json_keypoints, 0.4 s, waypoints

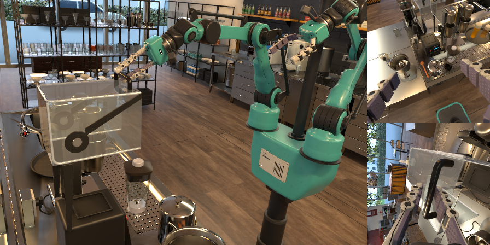R 850 -33 1613, 85 0 -52, -52 0 -85, 26. L 375 166 1694, 74 -23 -63, -23 -97 8, 116. Camera 1212 913 1844, -50 -79 -36, -86 51 8
{"right": {"points": [748.1, -33.1, 1675.7, 862.2, -33.5, 1632.1, 838.3, -33.3, 1593.4]}, "left": {"points": [286.2, 193.0, 1769.6, 359.9, 99.9, 1699.4, 390.8, 231.8, 1688.5]}}

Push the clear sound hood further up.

{"right": {"points": [716.0, -33.1, 1678.4, 832.2, -33.5, 1640.9, 810.4, -33.5, 1600.9]}, "left": {"points": [285.3, 193.1, 1769.6, 359.1, 100.0, 1699.6, 390.1, 232.0, 1688.8]}}
